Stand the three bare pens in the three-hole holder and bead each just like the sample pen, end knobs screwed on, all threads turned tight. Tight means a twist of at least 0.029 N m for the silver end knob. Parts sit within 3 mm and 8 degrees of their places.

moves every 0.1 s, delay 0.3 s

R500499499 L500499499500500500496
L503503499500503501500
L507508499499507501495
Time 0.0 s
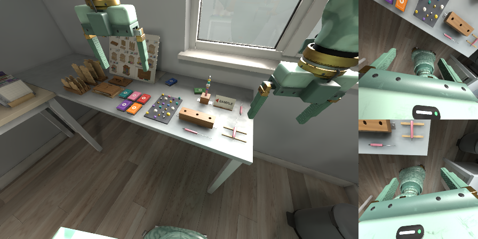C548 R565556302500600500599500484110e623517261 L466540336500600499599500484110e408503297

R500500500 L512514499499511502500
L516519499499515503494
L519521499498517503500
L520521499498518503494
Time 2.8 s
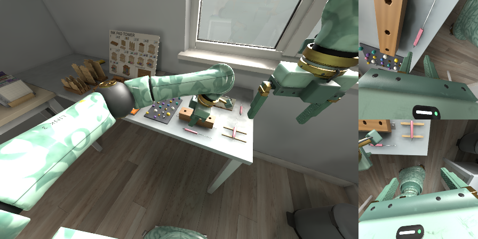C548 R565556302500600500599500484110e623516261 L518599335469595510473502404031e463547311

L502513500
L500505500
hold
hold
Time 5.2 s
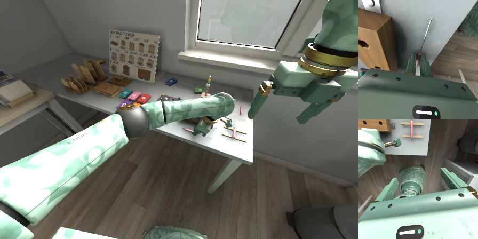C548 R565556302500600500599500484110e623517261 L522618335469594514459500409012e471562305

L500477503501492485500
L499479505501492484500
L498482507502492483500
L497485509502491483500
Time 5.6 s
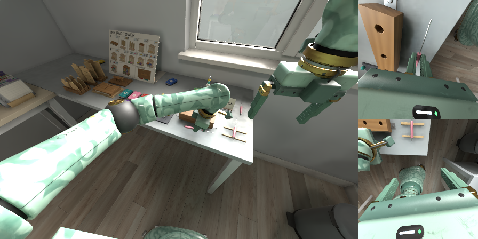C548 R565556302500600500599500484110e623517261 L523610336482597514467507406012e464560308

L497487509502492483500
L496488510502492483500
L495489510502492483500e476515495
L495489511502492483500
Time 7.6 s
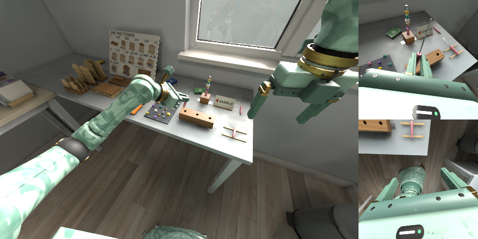C548 R565557302500600500599500484110e623517261 L513585360573549548550508414012e421587293

L499505501502496493500
L500504500501498496500
hold
hold
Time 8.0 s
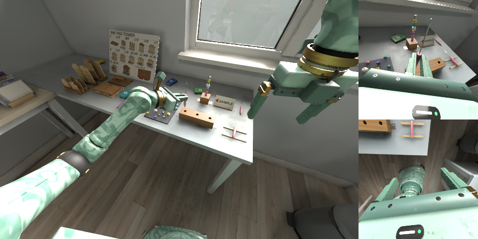C548 R565557302500600500599500484110e623517261 L512587362576535555558501419012e421594287

hold
L500500499
L500503500500499500500
L500505500
L500505500500499501500
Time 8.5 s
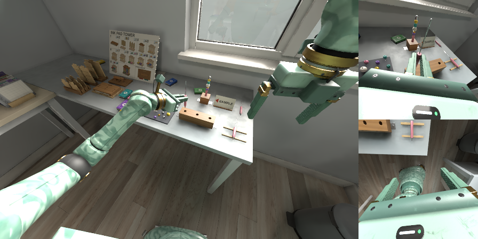C548 R565557302500600500599500484110e623517261 L512587362576534555559500419012e421594286

L500505499499498501500
L500505499
L500505499500498500500
L501506500
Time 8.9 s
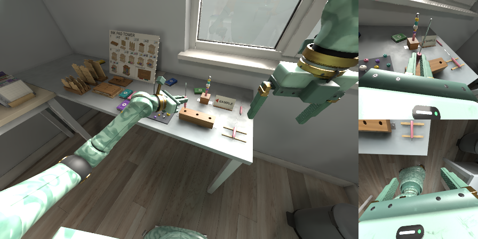C548 R565557302500600500599500484110e623517261 L512590362575535557560500420012e422596285

L501505500
L500505499
L499505499
L500505500
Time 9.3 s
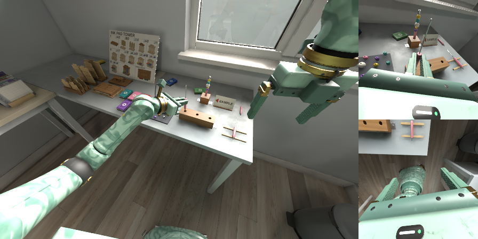C548 R565557302500600500599500484110e623517261 L513592362574535558562500421012e423597284

L500505500
L500505499
L499505499
L500505499
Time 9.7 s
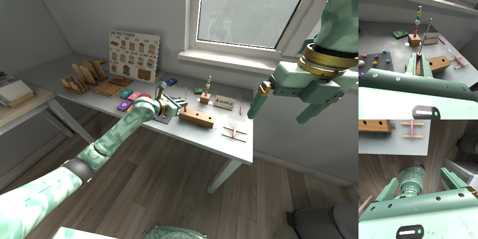C548 R565557302500600500599500484110e623517261 L513595362574535558562500421012e422597283

L500505500
L500505500e503504497
L500505500
L500505500
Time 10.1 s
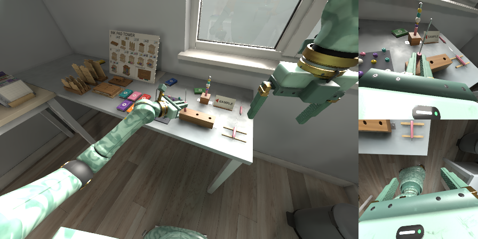C548 R565557302500600500599500484110e623517261 L512597362574535558562500421012e422598282

L499505500
L499506499
L500506500
L500505500
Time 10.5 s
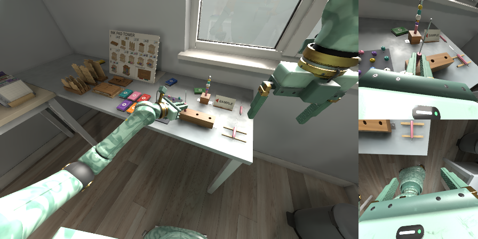C548 R565556302500600500599500484110e623517261 L513599362574535558562500421012e423599281

L499504500
L499504500
L500503500
hold
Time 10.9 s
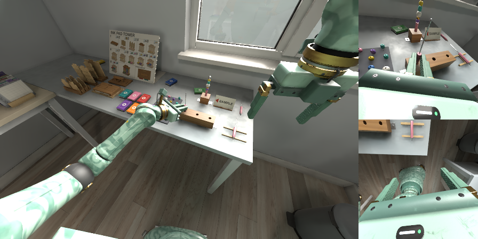C548 R565556302500600500599500484110e623517261 L512602362574535558562500421012e423600280

L500502500
hold
L500500500500500500500
hold
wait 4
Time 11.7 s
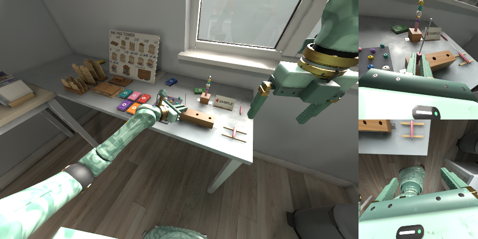C548 R565556302500600500599500484110e623517261 L512602362574534558562500421012e423600280

hold
hold
L500500500500500500512
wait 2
L500498499
L500498499500500500503
L493497494499500501500
L484494487
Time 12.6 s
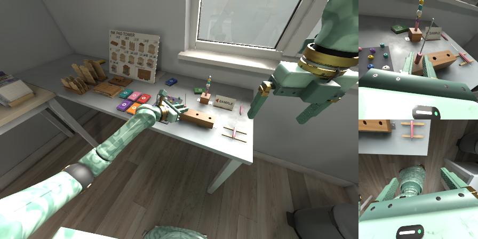C548 R565556302500600500599500484110e623517261 L512603362574534558562500421024e423600280

L483489485495499503500
L489484490488498507500
L496482496485497509500
L500484499484496509500
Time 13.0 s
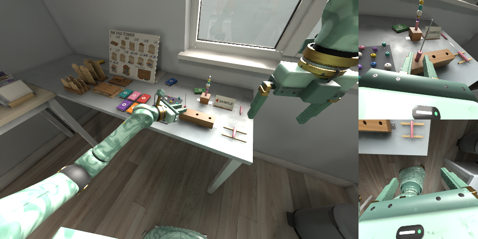C548 R565556302500600500599500484110e623517261 L508601359573537558562499422027e418599278

L502484500484497509500
L502484500484497509500
L501485500484495509500
L501485501486492509500
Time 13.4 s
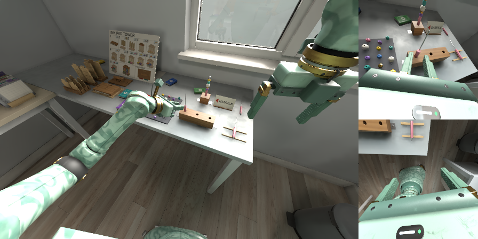C548 R565556302500600500599500484110e623517261 L506595357566554552566492425027e419594286

L500486501487491509500
L500486500487490509500
L500486500487490509500
L500486500488490509500
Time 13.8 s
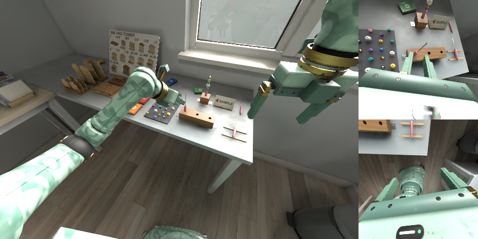C548 R565556302500600500599500484110e623517261 L507588358553573543573485433027e425582298

L500486500488490509500
L501486500487490509500
L500485499487490509500
L500485499487490509500
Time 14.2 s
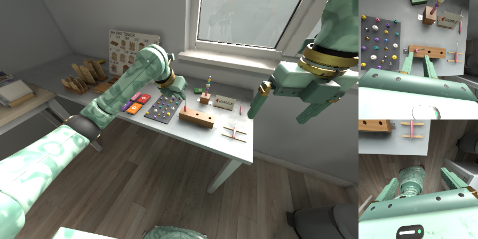C548 R565556302500600500599500484110e623517261 L507582358537586535584485448027e432570307

L500485499487490509500
L500485499488490509500
L500485499489491509500
L500486498489491508500
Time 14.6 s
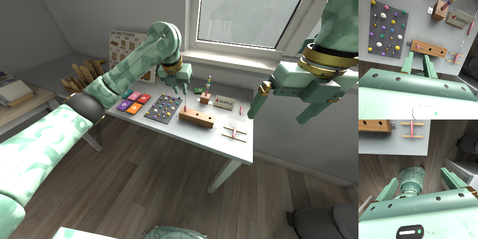C548 R565556302500600500599500484110e623517261 L507576358520596521593489464027e440555313

L500488498491493506500
L500491499494495504500
L500495499497497502500
L500498500499499501500
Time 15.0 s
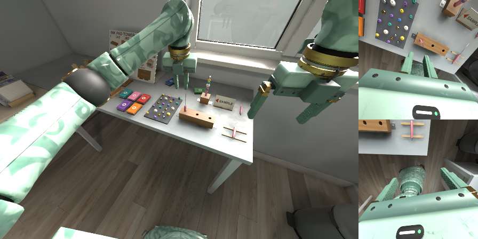C548 R565556302500600500599500484110e623517261 L507570358504600506598497479027e450540314

hold
hold
L500500499
B501498504
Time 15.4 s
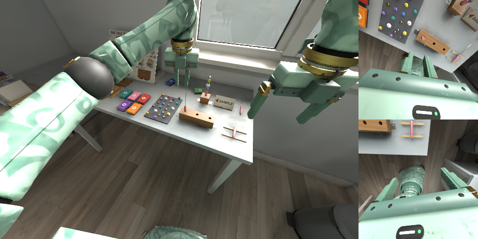C548 R565556302500600500599500484110e623517261 L507568358500600500599500484027e454535314

B504494513
B508488524
B511483534
B514479544
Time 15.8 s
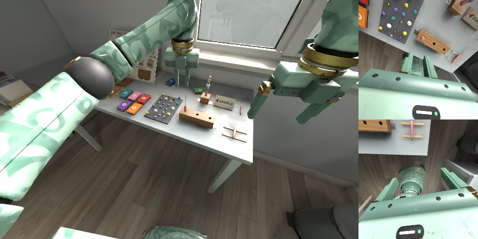C548 R565556302500600500599500484110e623517263 L507568358500600500599500484027e454535314

B517475552
B519472558
B520471562
B521470564
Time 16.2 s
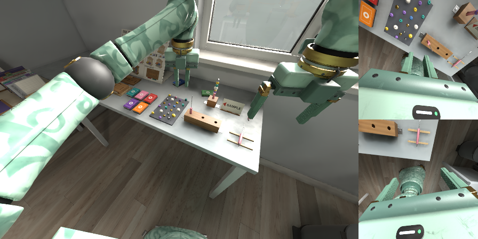C548 R565556302500600500599500484110e623517261 L507568358500600500599500484027e454535314

B521469564
B520470561
B519473555
B517477549
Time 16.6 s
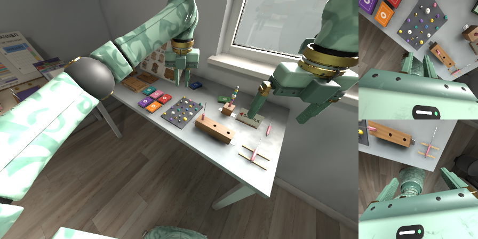C548 R565556302500600500599500484110e623517261 L507568358500600500599500484027e454535314

B513481541
B509485531
B506490519
B503496508
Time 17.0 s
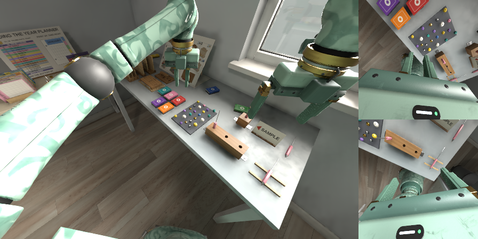C548 R565557302500600499599500484110e623517263 L507568358500600500599500484027e453535313

hold
hold
hold
hold
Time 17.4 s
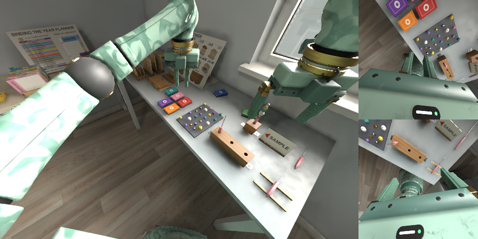C548 R565557302500600500599500484110e623517261 L507568358500600500599500484027e454535314

hold
hold
R503505496498503502495
R507512492495506503485
